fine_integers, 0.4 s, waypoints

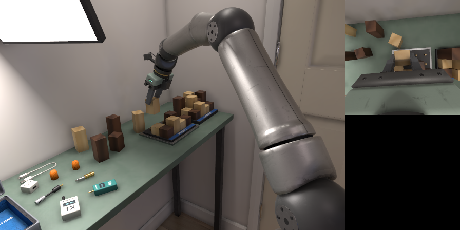R 673 -332 143, 43 1 -90, 2 -100 -1, 39. Base. Camera 19 384 462, 57 -73 -37, -80 -60 -5
67328,-33160,14343,-30526,-324,-6970,3901,0,0,0

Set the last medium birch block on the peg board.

67300,-34931,14009,-30620,-175,-7022,2909,-21,-2,1
